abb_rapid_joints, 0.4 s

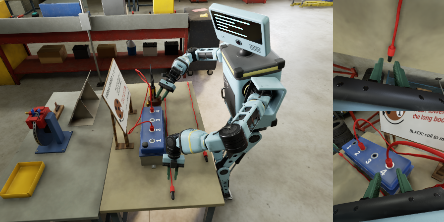R joints 79 46 -78 113 -130 39 26, 528 -80 224, 56 61 -57, 75 -66 3, 37. L joints 105 56 -122 94 -115 73 -46, 479 457 91, 10 42 -90, -99 9 -7, 25. Torso joints 497. Base. Camera 524 1100 1083, -3 -77 -64, -100 5 -1
T_ROB_R: MoveAbsJ [78.9,46.1,-78.0,112.9,-130.2,39.4,26.5], vmax, fine, tool0;
T_ROB_R: g_MoveTo 37.5;
T_ROB_L: MoveAbsJ [105.4,55.6,-122.4,94.4,-114.8,72.6,-45.8], vmax, fine, tool0;
T_ROB_L: g_MoveTo 25.4;
Set_torso [496.8];
Set_base [0.0,0.0,0.0];

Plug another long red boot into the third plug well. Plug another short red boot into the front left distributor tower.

T_ROB_R: MoveAbsJ [92.9,48.9,-80.5,114.8,-104.9,56.7,13.7], vmax, fine, tool0;
T_ROB_L: MoveAbsJ [105.5,55.6,-122.4,94.4,-114.8,72.7,-45.8], vmax, fine, tool0;
